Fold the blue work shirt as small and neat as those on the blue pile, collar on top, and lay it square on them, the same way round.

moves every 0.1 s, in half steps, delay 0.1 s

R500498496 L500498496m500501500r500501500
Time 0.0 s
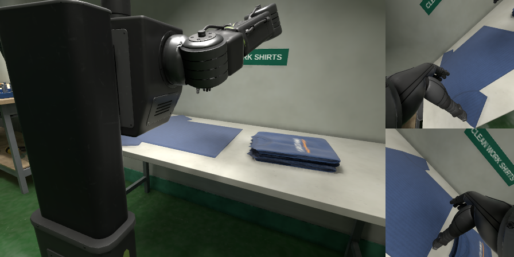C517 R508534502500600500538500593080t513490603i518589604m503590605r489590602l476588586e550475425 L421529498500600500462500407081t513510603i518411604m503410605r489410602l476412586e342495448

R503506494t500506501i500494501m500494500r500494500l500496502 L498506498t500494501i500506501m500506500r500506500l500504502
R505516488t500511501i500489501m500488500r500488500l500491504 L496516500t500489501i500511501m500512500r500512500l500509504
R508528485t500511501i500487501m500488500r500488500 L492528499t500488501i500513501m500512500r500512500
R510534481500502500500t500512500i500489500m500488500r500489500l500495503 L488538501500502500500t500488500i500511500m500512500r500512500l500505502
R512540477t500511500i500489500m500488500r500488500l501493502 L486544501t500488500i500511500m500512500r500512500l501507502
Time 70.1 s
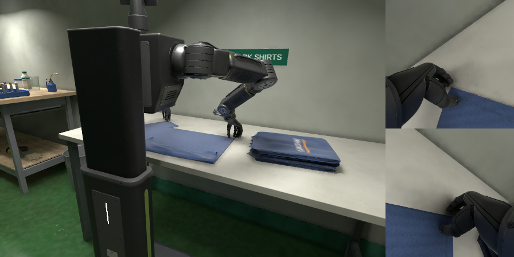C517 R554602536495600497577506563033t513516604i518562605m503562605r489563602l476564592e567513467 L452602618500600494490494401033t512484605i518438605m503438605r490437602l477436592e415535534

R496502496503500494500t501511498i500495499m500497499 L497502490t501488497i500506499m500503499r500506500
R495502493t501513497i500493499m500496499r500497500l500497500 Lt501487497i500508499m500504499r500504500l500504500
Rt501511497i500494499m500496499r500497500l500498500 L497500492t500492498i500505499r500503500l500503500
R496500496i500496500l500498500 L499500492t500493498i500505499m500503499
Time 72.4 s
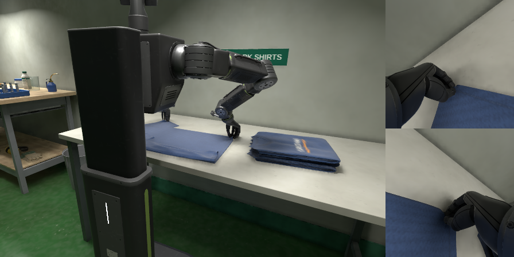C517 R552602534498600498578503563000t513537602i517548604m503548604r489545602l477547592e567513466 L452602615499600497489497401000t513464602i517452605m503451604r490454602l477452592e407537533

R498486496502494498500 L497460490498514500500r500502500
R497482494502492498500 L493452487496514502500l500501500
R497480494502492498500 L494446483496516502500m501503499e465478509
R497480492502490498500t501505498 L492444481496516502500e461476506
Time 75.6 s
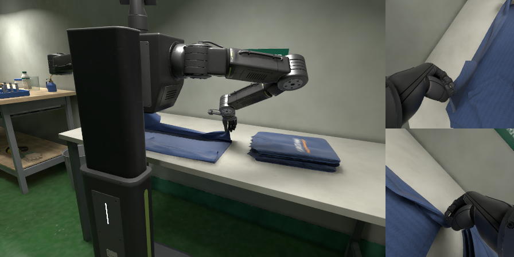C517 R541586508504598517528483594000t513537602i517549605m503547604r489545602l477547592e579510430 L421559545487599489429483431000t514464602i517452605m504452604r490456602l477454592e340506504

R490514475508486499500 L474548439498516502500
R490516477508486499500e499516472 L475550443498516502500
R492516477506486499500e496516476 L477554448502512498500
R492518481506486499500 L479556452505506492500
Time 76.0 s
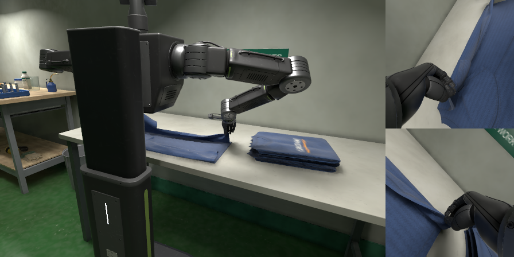C517 R540588505503598522520478596000t514537602i517549605m503547604r489545602l477547592e579512425 L416567535486598489424482438000t514464602i517452605m504452604r490456602l477454592e336503498

R494518481506488499500 L478556456509500489500
R494518483506488499500 L480556460511496485500
R495518485506488499500 L481556464514494483500
R495518487506488499500 L485554468514494481500
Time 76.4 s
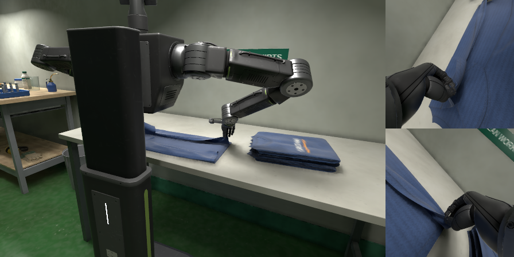C517 R538591502502597525513475596000t514537602i517549605m503547604r489545602l477547592e579514423 L413576529492599494423490438000t514464602i517452605m504452604r490456602l477454592e334499493

R497518488506490499500 L487552471514494481500
R497516490506490499500 L488552475514494483500
R497516492504490498500 L490550477514494483500
R497516492504492498500 L492548481516494483500
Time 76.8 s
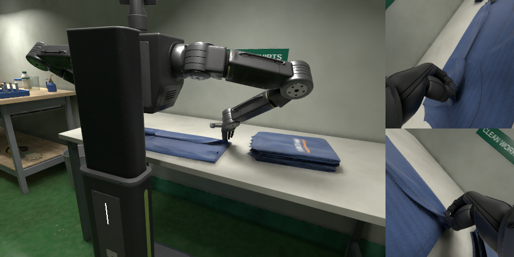C517 R538594501501596528507472596000t514537602i517549605m503547604r489545602l477547592e579515421 L411585525502600502425503434000t514464602i517452605m504452604r490456602l477454592e334500491

R499514494504492498500 L492546483516494483500
R499512494504494500500 L495540485514496483500
R500508496 L497528490509498487500
R500504496502498500500
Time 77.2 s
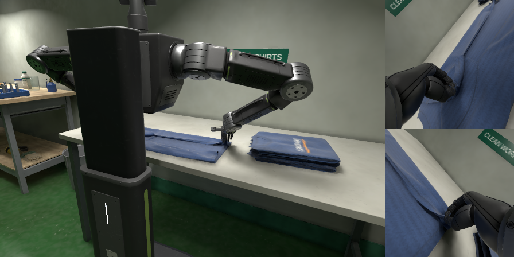C517 R538596500501595531502469595000t514537602i517549605m503547604r489545602l477547592e579516421 L410592523511599510428515433000t514464602i517452605m504452604r490456602l477454592e334503492

hold
hold
hold
hold
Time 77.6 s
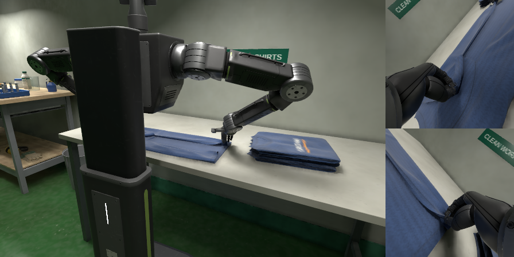C517 R538597500500595531502469595000t514537602i517549605m503547604r489545602l477547592e579516421 L411594523513598512428517433000t514464602i517452605m504452604r490456602l477454592e334504492

hold
R498502498 L498502498502500498500
R496504496 L496504496504500496500
R497506492502500500500 L495506493509500493500
R495506489504500500500 L495508493509500491500
R495506489 L495510491511500489500
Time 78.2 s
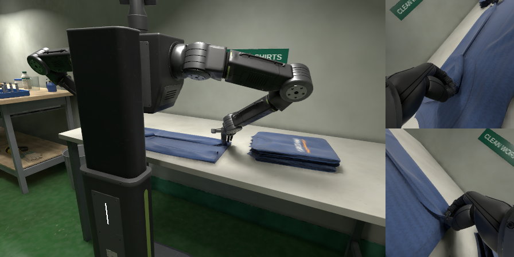C517 R537597499501595532502468595000t514537602i517549605m503547604r489545602l477547592e579517421 L410594522515598514428521433000t514464602i518452605m504452604r490456602l477454592e334504492

R495506489504500500500 L497510492509500489500
R497506492 L497508492509500491500
R497506490504500498500 L497506494507500493500
R497504488t500501499i500497499m500500501r500502500l500501500 L495504491505500494500t500497499i500503499m499500500r500498500l500498500
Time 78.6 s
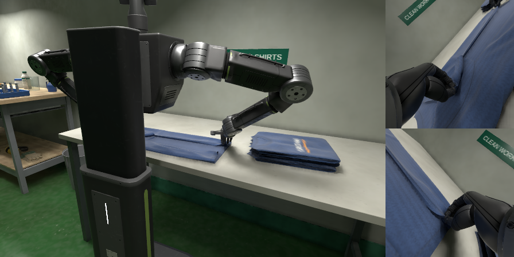C517 R537598498500594533502467594000t514537602i517549605m503547604r489545602l477547592e578518420 L410596522521596519430528435000t514464602i518452605m504452604r490456602l477454592e334505493

R498502484t499494502i501501500m500503501r500506500l500505500 L491502489t499504501i500499500m500498501r500494500l500495500
R498500484t499487503i501506501m500508501r500507500l500509500 L491500489502500498500t499513502i500493501m500492501r500488500l499490500
R499500486t499489503i501504501m500505501r500506500l500507500 L491500489t499510502i500496501m500496501r500494500l500494500
R499498490t500488501i500508500m500508500r500509500l500508500 L493500491t500511501i500492500m500493500r500492500l500493500
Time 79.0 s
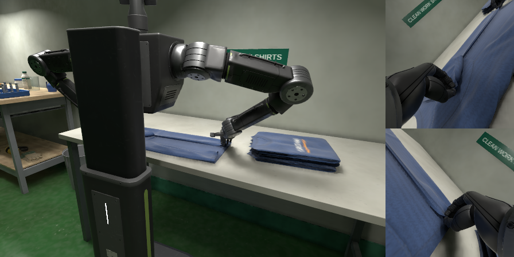C517 R536599496501594534502466594010t513529604i518552605m503552605r489551602l477553592e578518419 L409596520523595521430531435011t513471604i518448605m504448605r490448602l477447592e334505492

R501498490t500497500i500502500m500501500r500503500l500503500 L493500493t500503501i500498500m500499500r500498500l500497500
R499498490t500494500i500506500m500506500r500507500l500506500 L493498493t500507500i500493500m500494500r500493500l500492500
R499500490t500498500i500502500m500502500r500502500l500502499 L493498493t500502500i500498500m500498500r500498500l500497500
R499500488496500502500t500493500i500506500m500506500r500506500l500506499 L491498489498502504500t500507500i500494500m500493500r500494500l500493500
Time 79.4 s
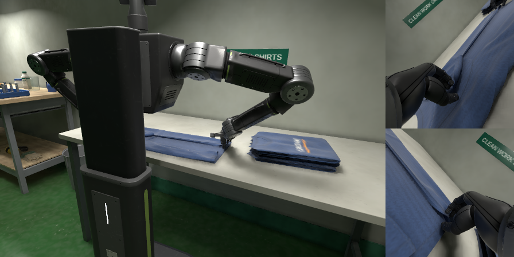C517 R536599495501594534502466594023t512521605i518558605m503558605r489558602l476560592e578518418 L408596519523595521430531435024t513479605i518442606m504443605r490442602l477440592e334504492

R501498486490500501500t500495500 L487498487493506507500t500505500
R502498482484500500500r500504500 L483498484491510511500r500496500
R500496480480500500500 L483496484489514513500m500499500
R498496480478500500500 L485494487486516517500
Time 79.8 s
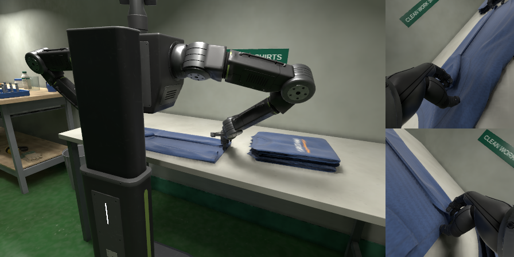C517 R537599492501596529502471596033t512516605i518562605m503562605r489563602l476564591e578516416 L405596517519597517427526437034t512484605i518438605m504437605r490437602l477435592e333502490

R498494482478500500500 L491492491486518519500
R497488486478500500500 L496484496486520519500
R499478490482500500500 L500476498488520517500
R501466492484500500500 L502468498488518517500
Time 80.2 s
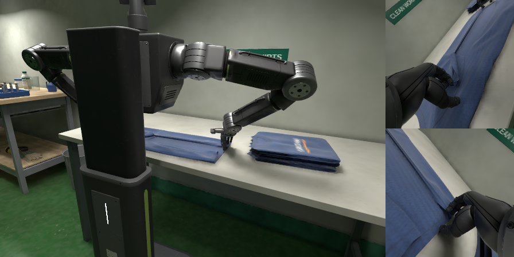C517 R536598489501599517502483599033t512516605i518562605m503562605r489563602l476564591e579514415 L404595516510599508419513443034t512484605i518438605m504437605r490437602l477435592e333498488

R501458494486500501500 L502464498490516515500
R498456496488498501500 L502464498491516513500
R498460498490498501500 L502468498493514511500
R498472498 L502478498
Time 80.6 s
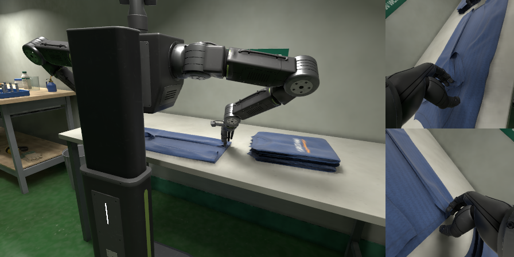C517 R536592488500600509502491600033t512516605i518562605m503562605r489563602l476564591e579510413 L404590516502600502413503450034t512484605i518438605m504437605r490437602l477435592e334490491

hold
hold
L500498498
hold
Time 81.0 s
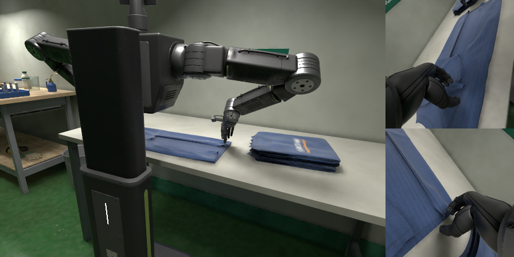C517 R536589488500600507501493600033t512516605i518562605m503562605r489563602l476564591e579510412 L404588516500600500412500453034t512484605i518438605m504437605r490437602l477435592e335489492

hold
R500498500
R497498506 B499499498
R495498512 B497498496
R492500517500498500500 B495498494
R492500525500496500500 B493497492
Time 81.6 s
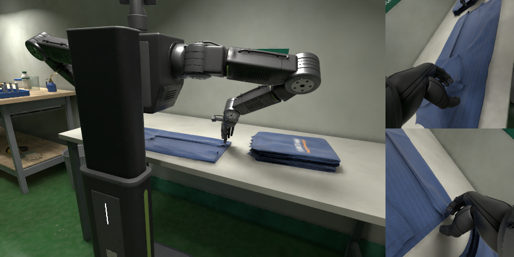C517 R536589488500600507502493600033t512516605i518562605m503562605r489563602l476564591e579510411 L405588515500600500412500453034t512484605i518438605m504437605r490437602l477435592e336489492

R489498533500494500500 B492496490
R486498541500494500500 B491496488
R483498549500494500500 B490495486
R481498554502492500500 B488494484
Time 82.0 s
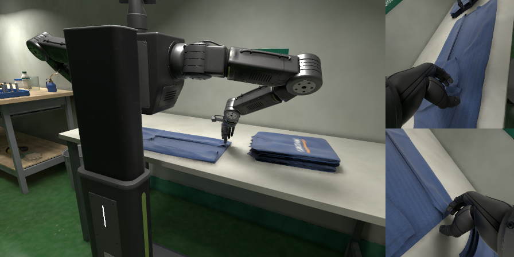C517 R537589487500600507502493600033t512516605i518562605m503562605r489563602l476564591e579511410 L408588513500600501410500456034t512484605i518438605m504437605r490437602l477435592e338489492

R480498558502492500500 B487494483
R478498562502490500500 B486494482
R476498566500490500500 B486493482
R475498570500490500500 B485493481
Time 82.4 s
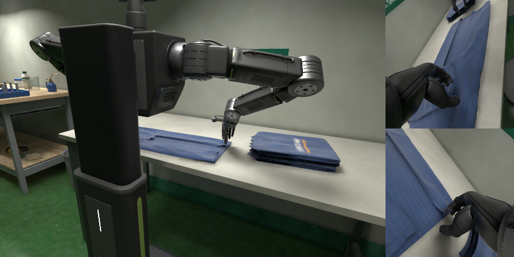C517 R537589486500600507502493600033t512516605i518562605m503562605r489563602l476564591e579512409 L412588509500600500408500461034t512484605i518438605m504437605r490437602l477435592e342489491

R475498572500490500500 B485493480
R475498572502490500500 B485493480
R475498572502490500500 B485493480
R475498572502490500500 B485493481
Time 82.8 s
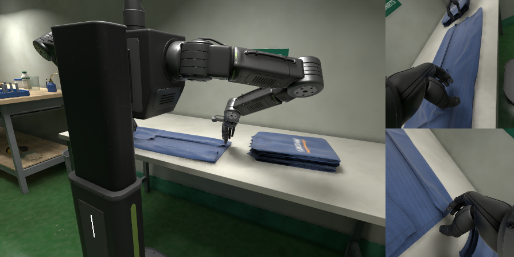C517 R537589486500600507502493600033t512516605i518562605m503562605r489563602l476564591e577512407 L417588504500600500406500466034t512484605i518438605m504437605r490437602l477435592e346489490

R475498570500490500500e486494579 B485493481
R477498568500490500500e485492577 B486493482
R478498564500492500500e485492569 B487493483
R480498560502492500500e484496563 B488494484
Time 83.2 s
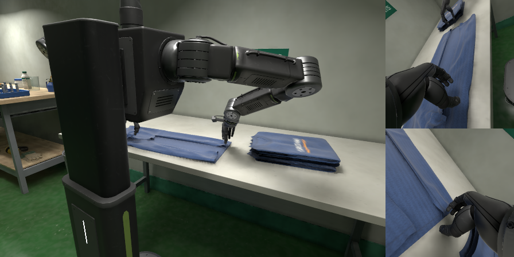C517 R537589486500600506502494600033t512516605i518562605m503562605r489563602l476564591e575511406 L422588498500600501404500471034t512484605i518438605m504437605r490437602l477435592e350489489

R481498554502492500500 B489495485
R483498549 B490495487
R484498543500494498500 B491496489
R488498537 B493497490
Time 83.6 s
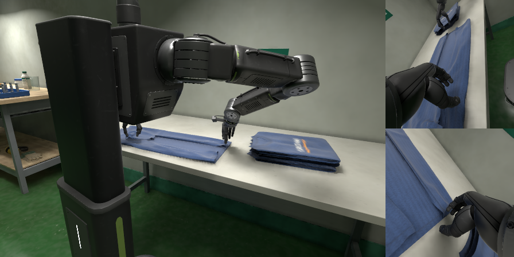C517 R537589487500600507503493600033t512516605i518562605m503562605r489563602l476564591e572511404 L425588494500600500403500475034t512484605i518438605m504437605r490437602l477435592e353489488

R489498529502496500500 B494497492
R492498521 B496498495
R497500512502498500500 B498499497
hold
